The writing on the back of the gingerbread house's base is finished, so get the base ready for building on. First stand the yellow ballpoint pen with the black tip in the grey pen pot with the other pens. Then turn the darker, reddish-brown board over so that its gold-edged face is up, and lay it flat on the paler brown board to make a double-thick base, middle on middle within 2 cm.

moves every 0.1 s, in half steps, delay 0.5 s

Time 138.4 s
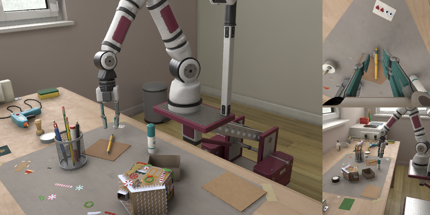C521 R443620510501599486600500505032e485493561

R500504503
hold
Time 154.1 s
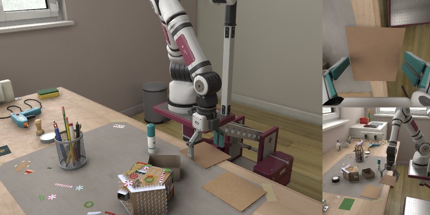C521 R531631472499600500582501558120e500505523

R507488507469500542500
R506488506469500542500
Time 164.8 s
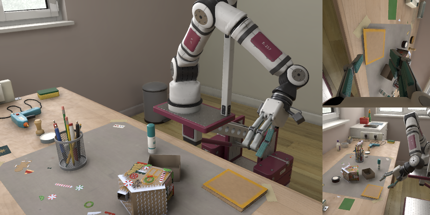C521 R565608438446571454445429455065e538515509

hold
hold
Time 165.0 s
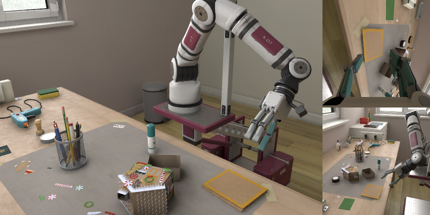C521 R566604439446571454445429455065e539513511

hold
hold
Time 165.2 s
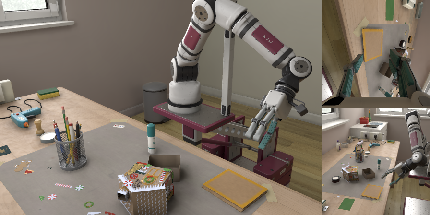C521 R566604439446571454445429455065e539513512

hold
hold
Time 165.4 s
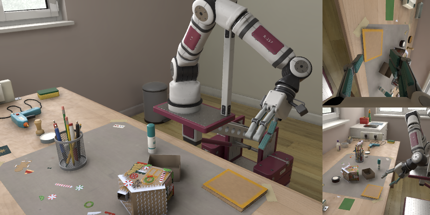C521 R566604439446571454446429455065e539513512

hold
hold
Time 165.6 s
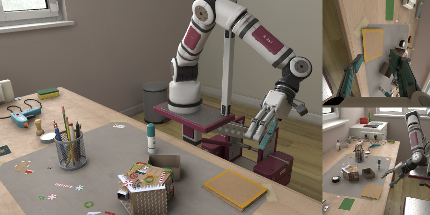C521 R566604439446571454446429455065e539513512

hold
hold
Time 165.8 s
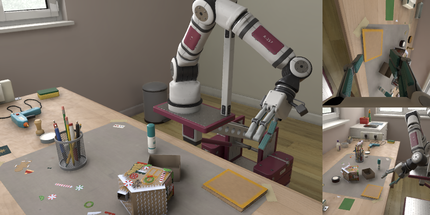C521 R566604439446571454446429455065e539513512

done
